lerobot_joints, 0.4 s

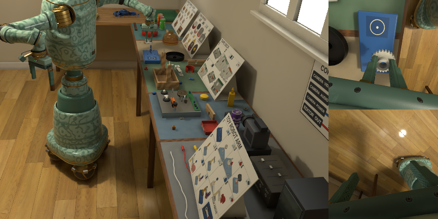R joints 107 132 -90 107 -137 123 -137, 127 -638 248, 1 1 -100, -94 35 0, 110. L joints 82 70 -88 103 112 -97 -19, 442 396 155, -1 1 -100, -99 -14 0, 25. Torso joints 347. Base. Camera 932 -2044 982, -12 86 -50, 98 17 6
{"right_j1.pos": 107.2, "right_j2.pos": 131.6, "right_j3.pos": -90.4, "right_j4.pos": 107.4, "right_j5.pos": -136.8, "right_j6.pos": 123.2, "right_j7.pos": -136.9, "right_grip.pos": 100, "left_j1.pos": 82.4, "left_j2.pos": 70.1, "left_j3.pos": -87.7, "left_j4.pos": 102.9, "left_j5.pos": 112.1, "left_j6.pos": -97.1, "left_j7.pos": -18.8, "left_grip.pos": 23, "t1.pos": 346.7, "forward.pos": 0.0, "left.pos": 0.0, "turn_left.pos": 0.0}

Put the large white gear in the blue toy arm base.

{"right_j1.pos": 107.2, "right_j2.pos": 131.5, "right_j3.pos": -90.4, "right_j4.pos": 107.3, "right_j5.pos": -136.9, "right_j6.pos": 123.2, "right_j7.pos": -136.9, "right_grip.pos": 100, "left_j1.pos": 78.4, "left_j2.pos": 74.7, "left_j3.pos": -86.8, "left_j4.pos": 94.7, "left_j5.pos": 110.5, "left_j6.pos": -91.5, "left_j7.pos": -25.0, "left_grip.pos": 17, "t1.pos": 346.7, "forward.pos": 0.0, "left.pos": 0.1, "turn_left.pos": 0.0}
